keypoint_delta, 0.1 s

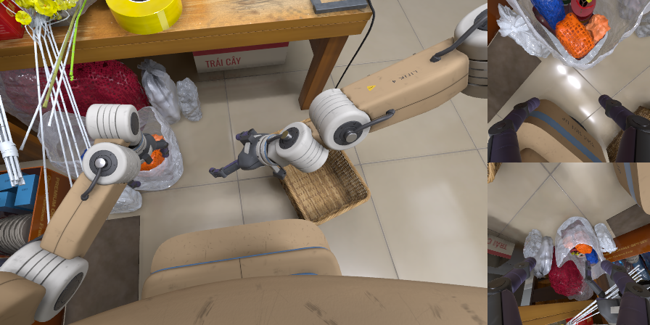R -40 542 232, -58 76 28, -54 -10 -84, 98, tips 0 -57 146, 0 57 147. L -245 597 212, -9 100 0, 58 5 81, 88, tips 0 53 146, 0 -52 146. Camera 910, 0 93 36, 100 0 0

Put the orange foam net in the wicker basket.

R494515503478476516495495505t500500500i500500500 L487504554478506501495493480t500501500i500498500
